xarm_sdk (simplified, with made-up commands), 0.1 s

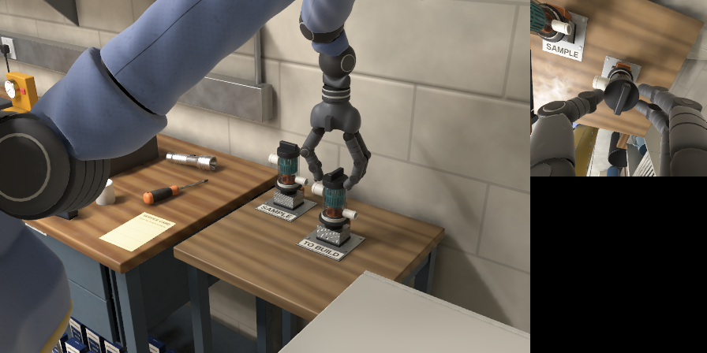R 616 -593 172, -1 0 -100, -27 -96 0, 53, tips 0 -35 177, 15 41 178, -15 39 178. Camera -562 -653 726, 89 16 -43, 17 -98 -2
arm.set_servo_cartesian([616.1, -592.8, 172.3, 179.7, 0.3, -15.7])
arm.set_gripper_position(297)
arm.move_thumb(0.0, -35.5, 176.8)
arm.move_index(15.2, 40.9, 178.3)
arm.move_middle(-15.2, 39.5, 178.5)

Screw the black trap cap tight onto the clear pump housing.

arm.set_servo_cartesian([615.9, -593.6, 172.1, 179.8, 0.3, -15.8])
arm.set_gripper_position(200)
arm.move_thumb(0.0, -20.5, 172.8)
arm.move_index(15.2, 26.9, 175.3)
arm.move_middle(-15.2, 25.5, 175.5)
